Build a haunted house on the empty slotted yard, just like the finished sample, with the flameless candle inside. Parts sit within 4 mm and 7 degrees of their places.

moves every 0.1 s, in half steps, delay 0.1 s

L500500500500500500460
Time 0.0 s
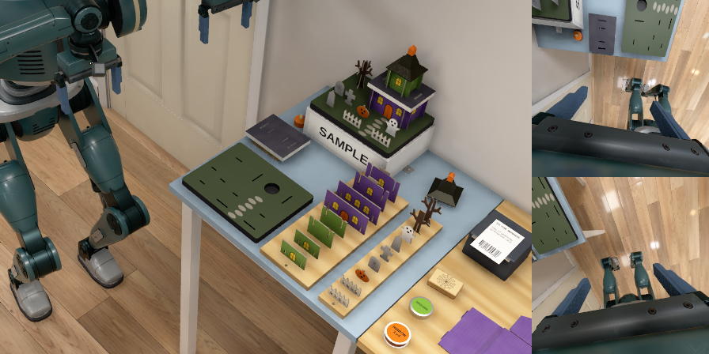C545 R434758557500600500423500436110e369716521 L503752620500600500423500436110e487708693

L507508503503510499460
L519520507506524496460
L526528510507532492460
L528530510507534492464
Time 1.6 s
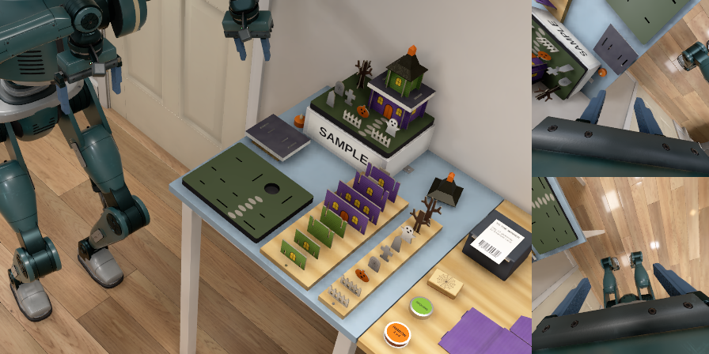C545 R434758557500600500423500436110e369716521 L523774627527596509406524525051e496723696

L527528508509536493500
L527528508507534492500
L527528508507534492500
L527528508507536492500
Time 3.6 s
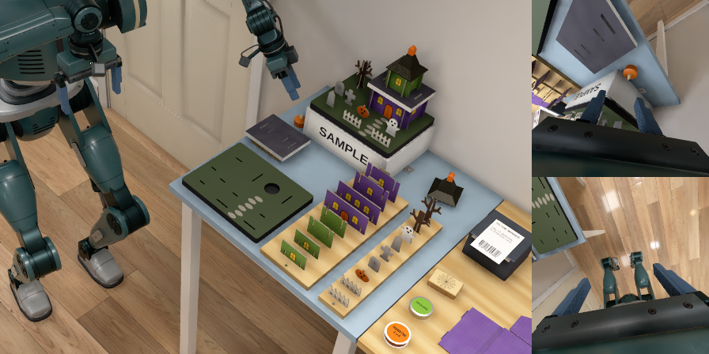C545 R434758557500600500423500436110e369716521 L552806635550584480514515598051e491733708

L519534505508536490500
L516534504510536491500
L514534503509536493500
L511536500507534492500
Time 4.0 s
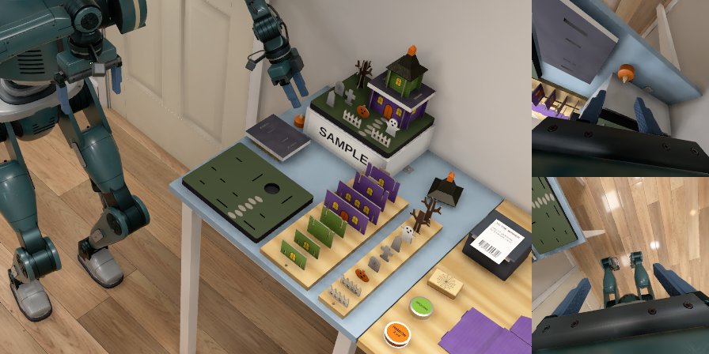C545 R434758557500600500423500436110e369716521 L556813635549583472541507591051e492733707

L508538501507530494500
L506536500504526495500
L502526501504516495500
L500512500
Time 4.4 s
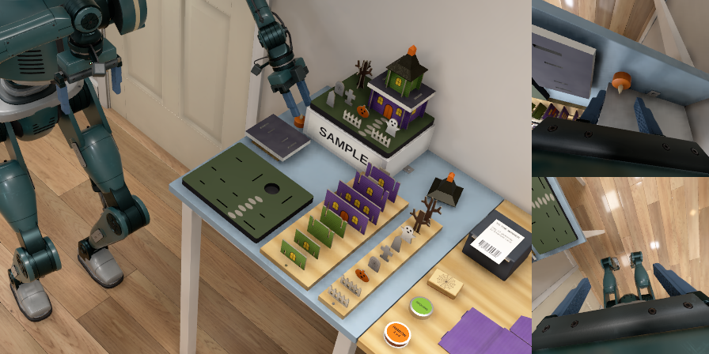C545 R434758557500600500423500436110e369716521 L558821636546582465559501580051e494736706

L498502499500502500500
hold
hold
L501502498
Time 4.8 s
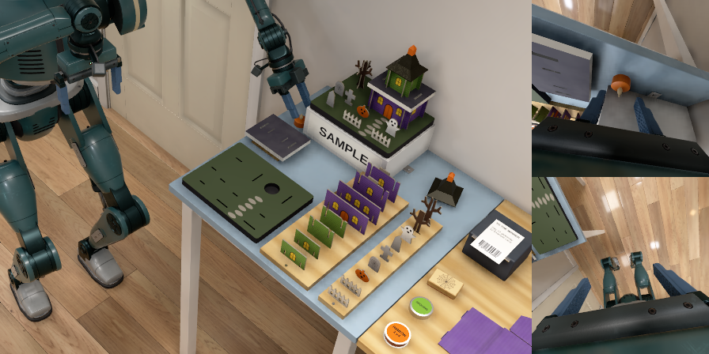C545 R434758557500600500423500436110e369716521 L558822636546582465561500579051e495736706

L504512495
L506524489
L503526491
L501520496
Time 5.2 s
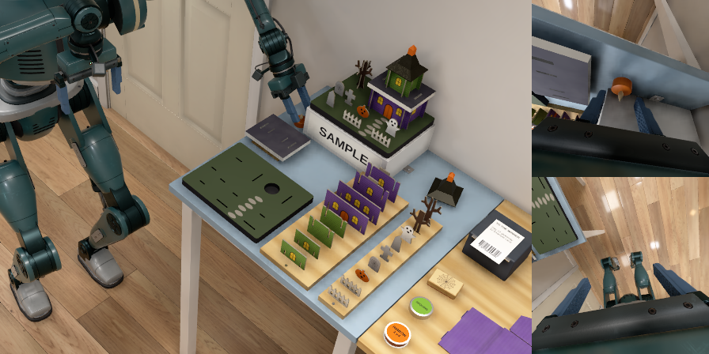C545 R434758557500600500423500436110e369716521 L559825634545582465561500579051e496740705

L500510500
hold
hold
L500500500500500500460
L500500500500500500460
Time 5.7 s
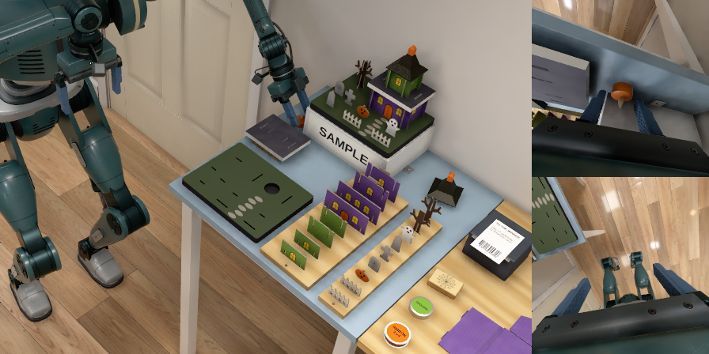C545 R434758557500600500423500436110e369716521 L558827634545582465561500579051e497742705

L500500500500500500460
L500500500500500500460
L500500500500500500465
hold
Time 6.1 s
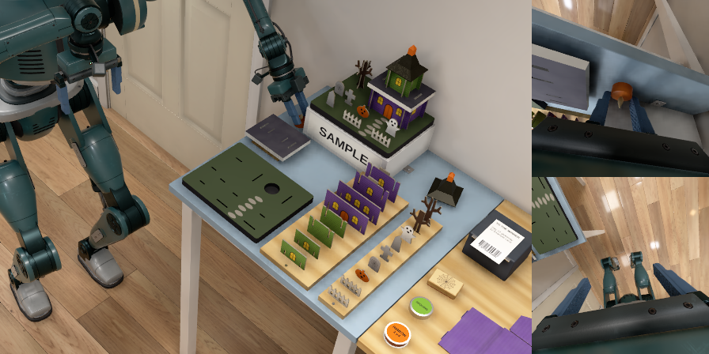C545 R434758557500600500423500436110e369716521 L558828634545582465561500579034e497742705

hold
Le495508509
Le493516512
L500500500e493516512
Le494514511
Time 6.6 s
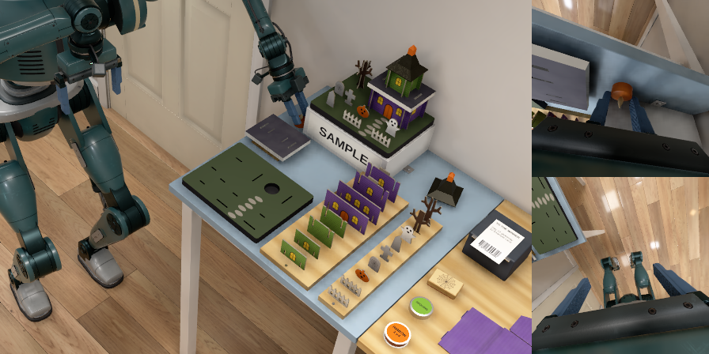C545 R434758557500600500423500436110e369716521 L558827634546582465561500579034e496744706

Le494516511
L500500500
Le498512506
hold
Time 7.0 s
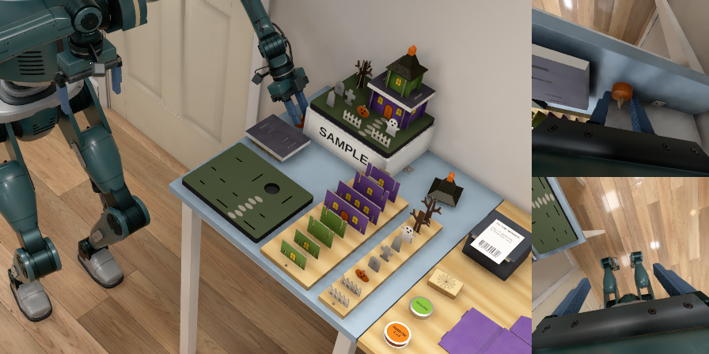C545 R434758557500600500423500436110e369716521 L558827634545582465561500579034e495747708

L502500501498500499500e495512509
L499502502e495516509
L500498500e495514507
L500486500e497502503
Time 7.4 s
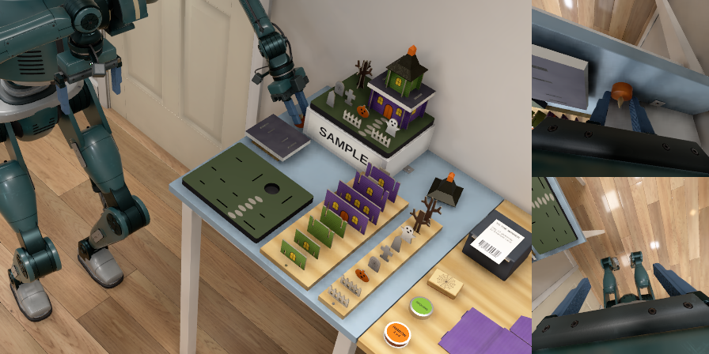C545 R434758557500600500423500436110e369716521 L559827634546582464561500579034e494750709

L500468500
L500440500
L498420499
L498406499
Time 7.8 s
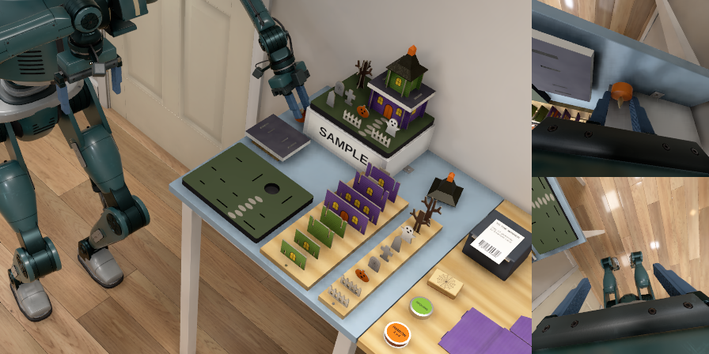C545 R434758557500600500423500436110e369716521 L559820634546582464561500579034e492749711

L499398497499498502500
L496404483499490502500
L490420464500482500500
L483462436502478501500
